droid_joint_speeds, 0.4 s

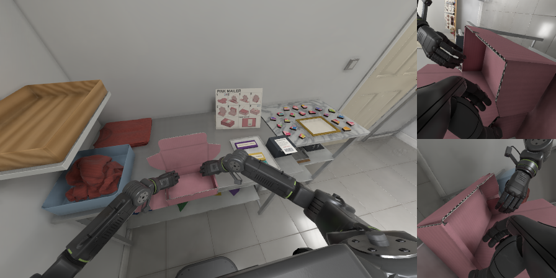R joints 25 39 -45 106 54 -53 -55, 486 -105 925, 44 -4 -90, 4 100 -3, 46, tips 13 10 105, 18 69 105, 3 68 105, -11 69 102, -24 72 92. L joints 16 35 -42 104 40 -40 -59, 500 96 900, 63 5 -77, -7 100 0, 35, tips 12 -16 104, 18 -63 105, 3 -63 105, -10 -63 102, -23 -65 91. Torso joints 848. Base. Camera 132 -18 1521, 69 -15 -71, -21 -98 0

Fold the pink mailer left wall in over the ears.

[0.16, -0.40, -0.10, -0.49, 0.09, -0.15, 0.16, 0.21, 0.000, -0.019, 0.000, -0.002, 0.021, 0.000, 0.000, 0.018, 0.000, 0.000, 0.018, 0.000, 0.001, 0.015, -0.004, -0.19, -0.01, 0.28, 0.35, -0.06, -0.42, 0.69, 0.43, 0.000, 0.015, 0.000, 0.000, -0.010, 0.000, 0.000, -0.011, 0.000, 0.000, -0.010, 0.000, -0.001, -0.011, 0.000, 0.000, 0.000, 0.000, 0.000]
